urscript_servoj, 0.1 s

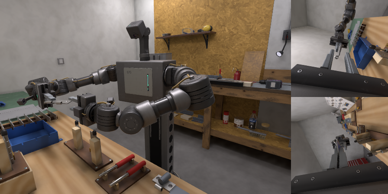R joints 72 42 -61 93 -30 31 -17, 611 -90 229, 13 99 -7, -1 -7 -100, 2. L joints 91 34 -110 90 25 37 5, 586 18 223, -4 -100 7, -1 -7 -100, 32. Torso joints 643. Base. Camera 946 622 406, -79 -55 -25, -56 82 -3
servoj([1.2574, 0.7387, -1.0695, 1.6236, -0.5180, 0.5490, -0.3007]) # right
rq_move(249) # right
servoj([1.5961, 0.6003, -1.9204, 1.5662, 0.4410, 0.6426, 0.0860]) # left
rq_move(181) # left
set_torso([0.643])
set_base([0.000, 0.000, 0.0000])

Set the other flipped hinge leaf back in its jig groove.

servoj([1.2578, 0.7395, -1.0680, 1.6239, -0.5172, 0.5502, -0.2994]) # right
rq_move(254) # right
servoj([1.6132, 0.5685, -1.9480, 1.5668, 0.4663, 0.6089, 0.0992]) # left
rq_move(214) # left
set_torso([0.642])
set_base([0.000, 0.000, 0.0002])
